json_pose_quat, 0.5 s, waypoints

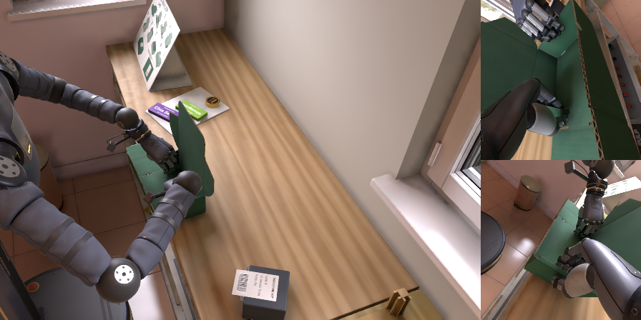R 466 -118 886, 1 -1 -100, -6 100 -1, 14, tips 16 33 123, 22 61 125, 4 62 124, -12 65 120, -27 65 108. L 495 93 838, 33 0 -94, -40 91 -14, 0, tips 13 -38 123, 19 -50 125, 4 -51 124, -13 -51 122, -28 -51 110. Base. Camera 281 -1020 1945, 29 67 -69, 93 -37 4
{"right": {"position": [0.466, -0.118, 0.886], "rotation": [0.005, -0.030, 1.000, -0.003], "gripper": 0.014, "thumb": [0.016, 0.033, 0.123], "index": [0.022, 0.061, 0.125], "middle": [0.004, 0.062, 0.124], "ring": [-0.012, 0.065, 0.120], "little": [-0.027, 0.065, 0.108]}, "left": {"position": [0.495, 0.093, 0.838], "rotation": [0.164, -0.213, 0.962, -0.038], "gripper": 0.000, "thumb": [0.013, -0.038, 0.123], "index": [0.019, -0.050, 0.125], "middle": [0.004, -0.051, 0.124], "ring": [-0.013, -0.051, 0.122], "little": [-0.028, -0.051, 0.110]}, "base": [0.000, 0.000, 0.000]}

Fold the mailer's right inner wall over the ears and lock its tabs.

{"right": {"position": [0.479, -0.134, 0.916], "rotation": [0.002, -0.030, 1.000, -0.004], "gripper": 0.029, "thumb": [0.015, 0.025, 0.125], "index": [0.021, 0.069, 0.126], "middle": [0.004, 0.069, 0.125], "ring": [-0.012, 0.070, 0.121], "little": [-0.028, 0.071, 0.109]}, "left": {"position": [0.494, 0.097, 0.820], "rotation": [0.152, -0.214, 0.964, -0.033], "thumb": [0.017, -0.056, 0.116], "index": [0.020, -0.040, 0.121], "middle": [0.004, -0.047, 0.122], "ring": [-0.012, -0.048, 0.121], "little": [-0.028, -0.047, 0.108]}}
